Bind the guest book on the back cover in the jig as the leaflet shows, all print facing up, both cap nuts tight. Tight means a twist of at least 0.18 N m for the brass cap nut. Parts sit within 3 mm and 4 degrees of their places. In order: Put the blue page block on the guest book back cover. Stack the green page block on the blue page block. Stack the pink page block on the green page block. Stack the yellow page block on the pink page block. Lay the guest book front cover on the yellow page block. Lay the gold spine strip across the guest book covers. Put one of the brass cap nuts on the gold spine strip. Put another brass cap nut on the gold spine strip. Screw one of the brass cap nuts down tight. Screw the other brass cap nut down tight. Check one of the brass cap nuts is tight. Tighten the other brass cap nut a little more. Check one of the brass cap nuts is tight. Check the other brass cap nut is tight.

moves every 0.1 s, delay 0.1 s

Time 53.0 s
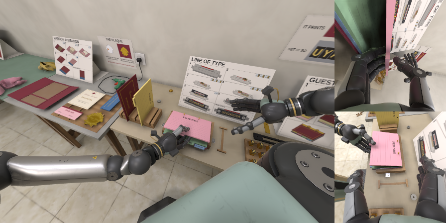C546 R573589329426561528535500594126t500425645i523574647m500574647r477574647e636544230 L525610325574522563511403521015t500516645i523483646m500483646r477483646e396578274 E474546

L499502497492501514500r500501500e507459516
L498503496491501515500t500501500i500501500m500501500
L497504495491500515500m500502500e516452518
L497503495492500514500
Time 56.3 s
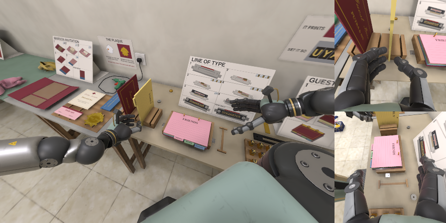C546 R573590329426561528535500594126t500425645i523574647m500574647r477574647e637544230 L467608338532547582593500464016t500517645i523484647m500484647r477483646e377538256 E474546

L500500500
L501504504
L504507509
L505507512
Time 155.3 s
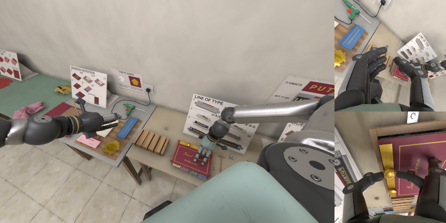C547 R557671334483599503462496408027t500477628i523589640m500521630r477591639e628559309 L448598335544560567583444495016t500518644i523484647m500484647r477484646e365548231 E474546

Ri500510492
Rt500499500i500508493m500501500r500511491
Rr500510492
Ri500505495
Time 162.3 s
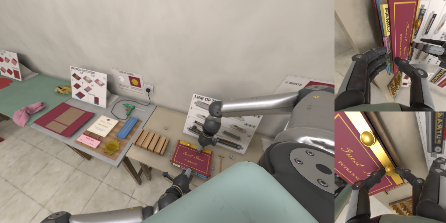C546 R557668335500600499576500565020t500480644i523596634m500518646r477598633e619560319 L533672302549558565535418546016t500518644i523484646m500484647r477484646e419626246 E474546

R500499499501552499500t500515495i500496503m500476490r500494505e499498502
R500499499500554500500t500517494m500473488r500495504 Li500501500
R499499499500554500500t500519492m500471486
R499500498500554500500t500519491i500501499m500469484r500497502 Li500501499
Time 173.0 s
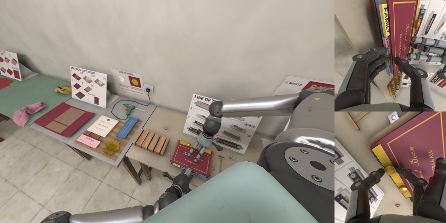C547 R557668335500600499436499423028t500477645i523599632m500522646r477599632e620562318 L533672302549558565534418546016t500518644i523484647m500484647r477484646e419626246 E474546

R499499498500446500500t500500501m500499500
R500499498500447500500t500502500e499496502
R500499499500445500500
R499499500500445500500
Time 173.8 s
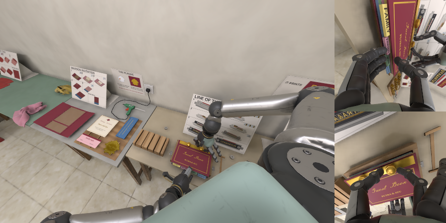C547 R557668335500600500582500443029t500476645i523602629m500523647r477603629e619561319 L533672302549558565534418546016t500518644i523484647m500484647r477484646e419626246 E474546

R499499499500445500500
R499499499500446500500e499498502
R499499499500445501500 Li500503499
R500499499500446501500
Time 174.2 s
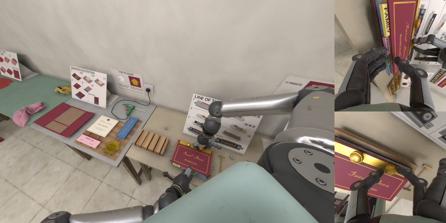C547 R557668335500600500597500523029t500476645i523602629m500523647r477603629e619561319 L533672302549558565534418546016t500518644i523484646m500484647r477484646e419626246 E474546

R500499498500447500500
R500499498501463500500
R500499498500485500500
R500499499500498500500
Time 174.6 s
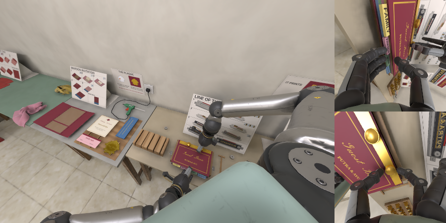C547 R557668335500600500565500576029t500476645i523602629m500523647r477603629e620561319 L533672302549558565534418546016t500518644i523484647m500484647r477484646e419626246 E474546

hold
Rt500501500m500499500
Rt500504500m500496500 L500499499
R499500499501501499500t500505500m500495500 L500499500
Rt500502499m500497499 Li500504499
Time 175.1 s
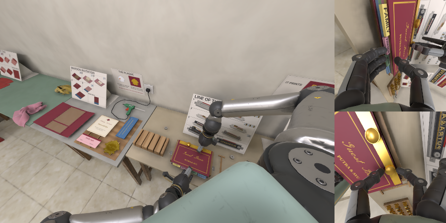C547 R557668335500600500565500576025t500478645i523602629m500521647r477603629e620561319 L533672302549558565534418546016t500518644i523484647m500484647r477484646e419626246 E474546

R499499498500502500500t500509497i500498502m500486495r500496503
R500499498500508500500t500518492i500496504m500472487r500494505e500497501
R500499499500516500500t500524489i500494505m500464480r500494505
R499499499500530500500t500522490i500494505m500466482r500494505
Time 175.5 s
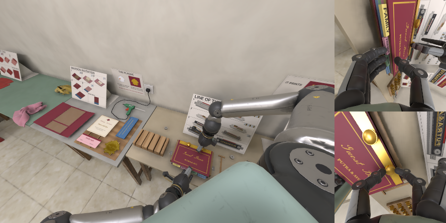C547 R557668336500600500574500567010t500486642i523599632m500513644r477598633e619560319 L533672302549558565534418546016t500518644i523483647m500484647r477484646e420626246 E474546

R499501497500544500500t500516493i500494505m500473486r500494505
R499502497500552500500t500512495i500493505m500477489r500493505
R499502497500554501500t500508497i500493505m500481491r500493504
R498502498500554501500t500506498i500493504m500484493r500493504
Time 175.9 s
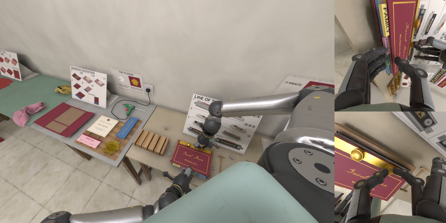C546 R557667336501600501599499511008t500488642i523593637m500513644r477592638e619561319 L533672302549558565534418546016t500518644i523484647m500484647r477484646e419626246 E474546

R498502498500554501500t500504499i500493504m500487495r500493504e497500502
R498502498500553501500t500503500i500493504m500489496r500493504
R497502498500553501500t500502500i500493504m500490497r500493504
R497503498500553500500t500501500i500493503m500492497r500493503 Li500505498
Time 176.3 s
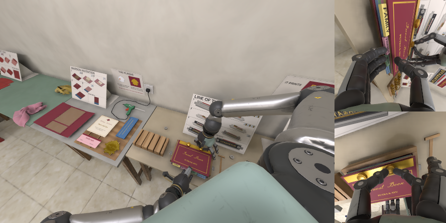C546 R557667336500600501577500436009t500488642i523585642m500514645r477583642e620560319 L533672303549558565534418546016t500518644i523484647m500484647r477484646e419626246 E474546

R497503499500554500500t500499500m500494498
R497503499500554501500t500497501i500496501m500496499
R497502499501554501500i500499500r500501500 Li500505499
R497502500501555501500t500499500i500501500m500494498e499500501
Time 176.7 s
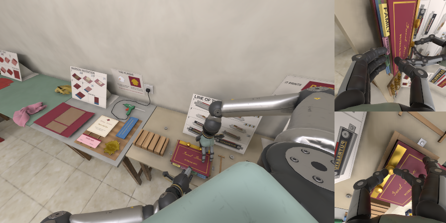C546 R557667335500600500506500400010t500487642i523578645m500514644r477578645e620561319 L533672303549558565534418546016t500518644i523484646m500484647r477484646e419626246 E474546

R497502500500554501500t500501500m500493498r500501500
R498502501500554501500t500498501i500504498m500498500r500503498
R499502501501553500500t500499501i500507497m500497499r500507497
R499502501501555500500t500500501i500507496m500495499r500507496
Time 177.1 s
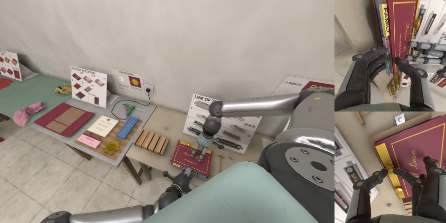C546 R557667335500600500432500427010t500486642i523580644m500514644r477580644e620561319 L533672303549558565534418546016t500518644i523484647m500484647r477484646e420626246 E474546

R499502500500552500500t500499501i500506497m500498500r500506497
R500502500500535500500i500505497m500497500r500505497
R500503500500514500500
Rt500501500i500501500m500495499r500501499
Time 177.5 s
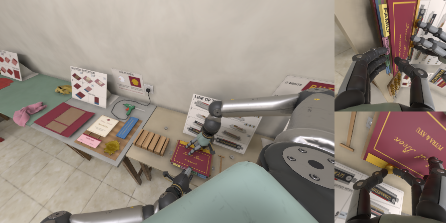C546 R557667335500600500402500480010t500485643i523589639m500513644r477589640e620562319 L533672303549558565534418546016t500518644i523484647m500484647r477484646e420626246 E474546

R501502500501501500500t500502500i500498501m500494498r500498501
Rt500503499i500495503m500493497r500496502
R500503500500500500500m500492497r500494503
Ri500494503m500493498r500494503
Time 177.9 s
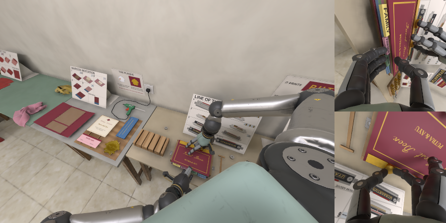C546 R557667335500600501402500481010t500486642i523586641m500513644r477587641e620562319 L533672303549558565534418546016t500518644i523484647m500484647r477484646e420626246 E474546

R500499499r500493503 Li500505498
Ri500495502r500495503
Ri500496502m500493497
Rr500498501
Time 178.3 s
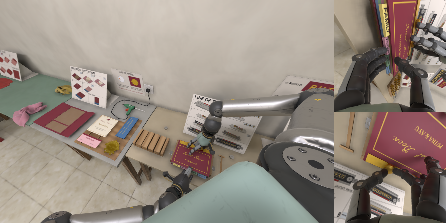C546 R557667335500600500402500481009t500486642i523580644m500513645r477580644e620562318 L533672303549558565534418547016t500518644i523484646m500484647r477484646e420626246 E474546

R500499499i500498501
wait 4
R500501499500496500500t500502500i500501499m500494498r500502499
R501503500500489500500t500498501i500510495m500499500r500511495
R501503500500472500500t500493502i500517490m500507501r500518490
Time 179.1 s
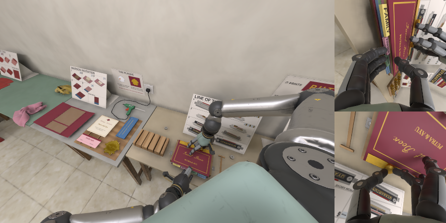C546 R557667335500600500403500476009t500486642i523578645m500513644r477579644e620562318 L533672303549558565534418546016t500518644i523484646m500484647r477484646e420626246 E474546

R501503499500455499500t500491502i500519489m500510502r500516490
R501503499500446499500t500490503i500516489m500511503r500512491 Li500505499
R500502499500444500500t500491502i500510492m500508502r500509492
R499500498500446500500r500507494
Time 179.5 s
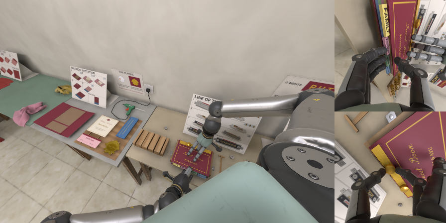C546 R557668335500600500432500427024t500479644i523598634m500521646r477596635e620563318 L533672303549558565534418546016t500518644i523484646m500484647r477484646e420626246 E474546

R499499498500446500500t500499500m500500499
R499499499500445500500m500498500e498498502
R500499499500445500500i500503498
R499498499500445500500t500501500m500499500
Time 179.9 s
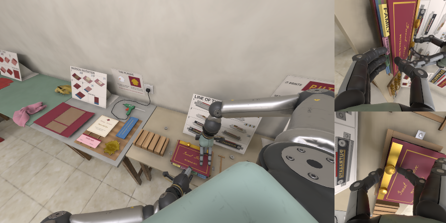C546 R557668335500600500508500400031t500475645i523599632m500523646r477602629e620562318 L533672303549558565534418546016t500518644i523484647m500484647r477484646e420626246 E474546

R500499499500446499500i500504496
R499499499500446500500i500502498
R499499499500445500500e499496502
R500499499501445500500
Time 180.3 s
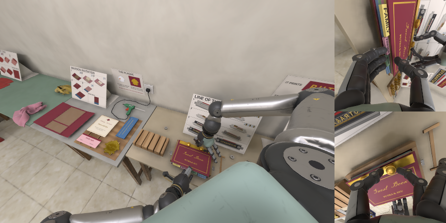C547 R557668335500600500579500439029t500476645i523602629m500522647r477602629e620562318 L533672302549558565534418547016t500518644i523484647m500484647r477484646e420626246 E474546

R500499499501445500500
R500500498500446499500 Li500506498
R499499499500446499500
R499499499500446500500
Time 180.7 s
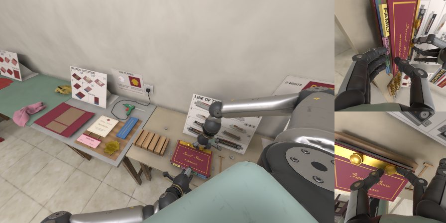C546 R557668335500600501598500518029t500476645i523603629m500522647r477602629e619562319 L533672303549558565534418546016t500518644i523484647m500484647r477484646e420626246 E474546

R500499499499449500500
R500499498500468500500
R500499499500489500500
hold
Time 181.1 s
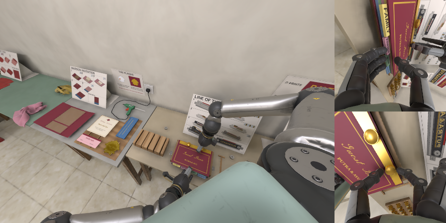C547 R557668335500600500564500577029t500476645i523603629m500522647r477602629e620562319 L533672302549558565534418547016t500518644i523484647m500484647r477484646e420626246 E474546

Li500505498
Rt500502500m500498500
Rt500505500m500495500
R499500499500501500500
R499500499500502500500t500504499i500499501m500495498r500499501
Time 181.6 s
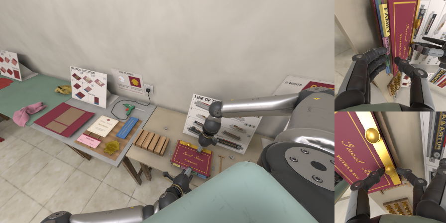C547 R557668335500600500564500577026t500477645i523603629m500521647r477602629e620562319 L533672302549558565534418546016t500518644i523484646m500484647r477484646e420626246 E474546

R500499498501503500500t500511496i500495504m500483493r500496504
R500499498501509500500t500518492i500494505m500472486r500494505
R500499498500518500500t500520491i500494505m500470485r500494505 Li500505499
R499499498500533500500t500519492i500494505m500472487r500494505
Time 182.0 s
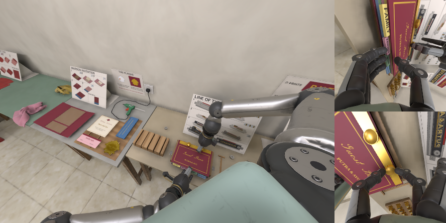C547 R557668335500600501569499572018t500481644i523599632m500517645r477600632e620562318 L533672302549558565534418546016t500518644i523484646m500484647r477484646e420626246 E474546

R498501498500547501500t500511496i500494505m500478490r500494505e498499502
R498502498500553501500t500511495i500493505m500477489r500493505
R499502498500554501500t500509497i500493504m500479491
R499502498500554500500t500507498i500494504m500482493
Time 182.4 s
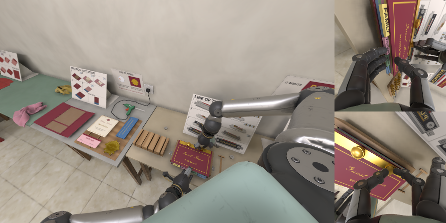C546 R557667336500600501598500518009t500488642i523592638m500514644r477593638e620561319 L533672303549558566534418546016t500518644i523484647m500484647r477484646e419626246 E474546

R498502498500554500500t500505498i500494504m500484494r500496503
R498502499500554501500t500504499i500493504m500487495r500495503
R498502499500555501500t500501499i500497502m500490496r500496502
R498502499500553501500t500500501m500492497r500499500
